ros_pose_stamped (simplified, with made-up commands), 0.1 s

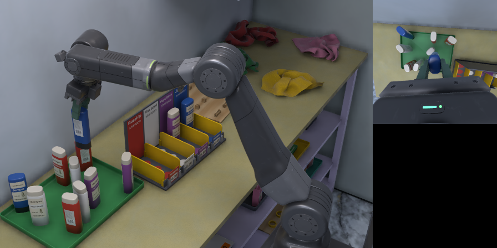R 720 106 301, 26 4 -96, 15 -99 0, 29. Base. Camera -276 1054 1212, 45 -68 -58, -83 -56 0
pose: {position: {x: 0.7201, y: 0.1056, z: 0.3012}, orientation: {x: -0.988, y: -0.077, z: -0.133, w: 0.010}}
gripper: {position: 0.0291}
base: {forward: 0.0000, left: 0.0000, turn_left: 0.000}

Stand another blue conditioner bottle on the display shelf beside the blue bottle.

pose: {position: {x: 0.6927, y: 0.0682, z: 0.3066}, orientation: {x: -0.992, y: 0.005, z: -0.129, w: -0.003}}
gripper: {position: 0.0243}
